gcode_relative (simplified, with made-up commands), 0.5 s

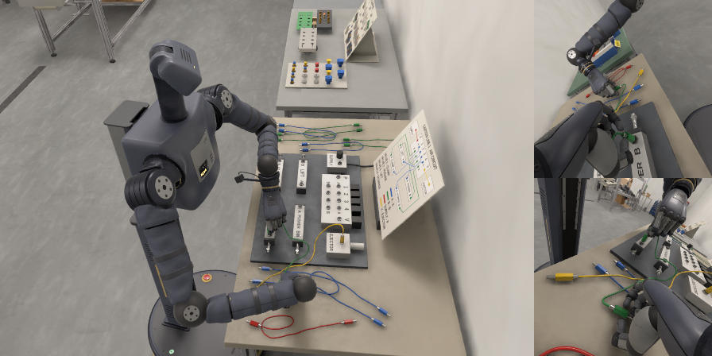R 408 -158 -3, -16 -6 -99, -37 93 0, 12, tips 17 28 106, 18 66 108, 6 44 74, -10 41 66, -21 39 59. L 304 50 80, 0 0 -100, -43 90 0, 6, tips 18 -32 106, 18 -62 108, 6 -43 73, -10 -40 64, -22 -39 59. Base. Camera 649 -961 1250, -24 71 -66, 96 29 -4

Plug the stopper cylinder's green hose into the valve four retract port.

T1 G91 G1 X0.0 Y0.0 Z0.0 A0.0 B0.0 C0.0 S12.2
T2 G91 G1 X-0.8 Y0.2 Z0.1 A0.3 B0.3 C-0.2 S1.7
T2 M100 (thumb) -0.1 -3.2 -1.5
T2 M100 (index) -0.1 3.9 -0.7
T2 M100 (ring) 0.2 0.1 1.2
